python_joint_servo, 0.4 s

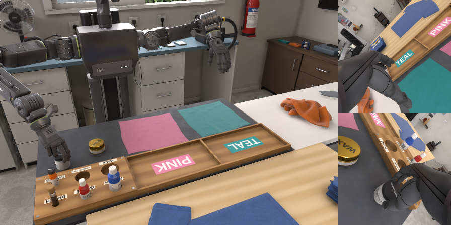R joints 105 64 -123 102 87 -33 9, 543 -281 48, 0 0 -100, 86 51 0, 49, tips 13 8 105, 20 70 105, 5 69 105, -8 33 55, -18 33 50. L joints 7 96 14 119 87 -73 32, 446 381 247, 0 0 -100, -100 0 0, 81, tips 13 10 103, 18 -89 104, 3 -90 105, -11 -90 102, -24 -88 86. Torso joints 639. Base. Camera 1345 -188 618, -81 32 -49, 37 93 -1
right.servo_j([1.840, 1.125, -2.150, 1.784, 1.522, -0.574, 0.150])
right.gripper.move(0.049)
right.move_thumb(0.013, 0.008, 0.105)
right.move_index(0.020, 0.070, 0.105)
right.move_middle(0.005, 0.069, 0.105)
right.move_ring(-0.008, 0.033, 0.055)
right.move_little(-0.018, 0.033, 0.050)
left.servo_j([0.122, 1.682, 0.237, 2.073, 1.517, -1.271, 0.552])
left.gripper.move(0.081)
left.move_thumb(0.013, 0.010, 0.103)
left.move_index(0.018, -0.089, 0.104)
left.move_middle(0.003, -0.090, 0.105)
left.move_ring(-0.011, -0.090, 0.102)
left.move_little(-0.024, -0.088, 0.086)
torso.move(0.639)
base.move(0.000, 0.000, 0.000)

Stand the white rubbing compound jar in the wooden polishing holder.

right.servo_j([1.827, 1.121, -2.152, 1.779, 1.510, -0.560, 0.156])
right.gripper.move(0.028)
right.move_thumb(0.013, 0.009, 0.105)
right.move_index(0.020, 0.064, 0.105)
right.move_middle(0.006, 0.066, 0.105)
right.move_little(-0.018, 0.033, 0.049)
